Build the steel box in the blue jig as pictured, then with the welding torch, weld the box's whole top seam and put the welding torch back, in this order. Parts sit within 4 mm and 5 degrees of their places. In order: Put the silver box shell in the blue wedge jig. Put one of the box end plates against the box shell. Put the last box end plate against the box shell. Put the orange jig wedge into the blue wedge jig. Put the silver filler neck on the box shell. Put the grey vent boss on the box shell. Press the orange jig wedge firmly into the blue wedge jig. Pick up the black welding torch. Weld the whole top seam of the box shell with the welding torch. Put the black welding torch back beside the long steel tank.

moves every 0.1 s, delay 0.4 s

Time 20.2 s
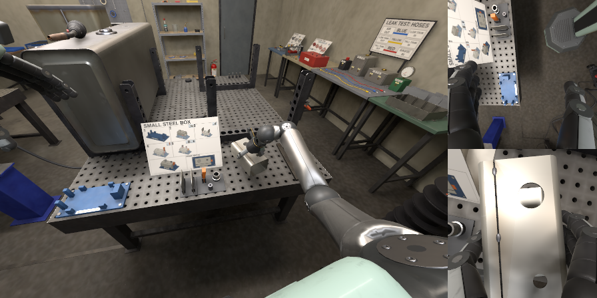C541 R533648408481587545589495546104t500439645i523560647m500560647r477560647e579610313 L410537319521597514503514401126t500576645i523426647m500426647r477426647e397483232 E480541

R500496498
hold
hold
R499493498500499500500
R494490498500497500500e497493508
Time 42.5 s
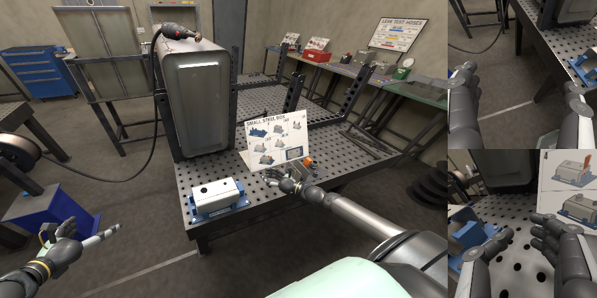C541 R557662382429520567570514570024t500478645i523520647m500520647r477519647e622606271 L395635306503553585600500497126t500576645i523426647m500426647r477426647e398616171 E480541

R549500489506517497500e496503471
R549500494506517497500e493507477
R548500499505517498500
R534501512503513499500
R516502525502507499500
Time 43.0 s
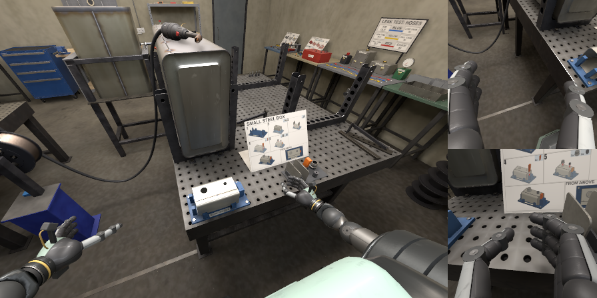C541 R583664372456518588590503544024t500478645i523520647m500520647r477520647e625605249 L395635306503553585600500497126t500576645i523426647m500426647r477426647e398616172 E480541

R503503528501503499500
R498503523
R497501511500501500500
hold
R499499498 L500499498500500500500
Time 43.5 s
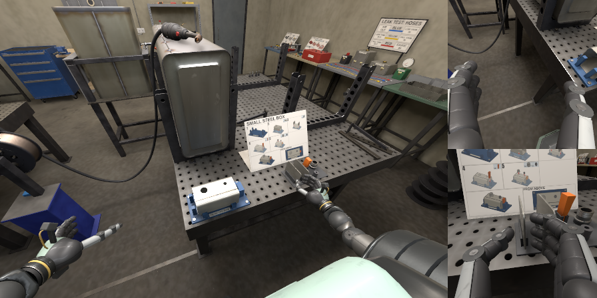C541 R601664379476513596597498524024t500478645i523520647m500520647r477520647e621610245 L395635306503553585600500497126t500576645i523426647m500426647r477426647e398616172 E480541

hold
hold
hold
hold
R499500499
